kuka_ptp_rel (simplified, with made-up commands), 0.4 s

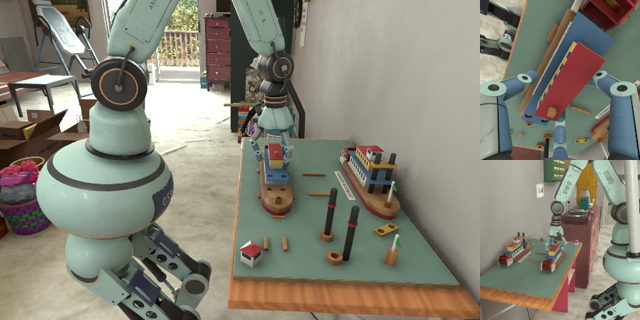R joints -18 16 130 -10 22 23, 337 116 92, 6 1 -100, 100 7 6, 74, tips 0 -44 146, 38 23 147, -39 23 146. Torso joints 232. Base. Camera 316 -703 451, -9 90 -42, 99 11 1

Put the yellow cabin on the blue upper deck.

PTP_REL {A1 -0.02, A2 -0.65, A3 -0.07, A4 0.26, A5 0.69, A6 -0.27}
GRIP(65.9)
SET_index({index_x -0.6, index_y -1.1, index_z -0.4})
SET_middle({middle_x 3.3, middle_y -1.9, middle_z -0.1})
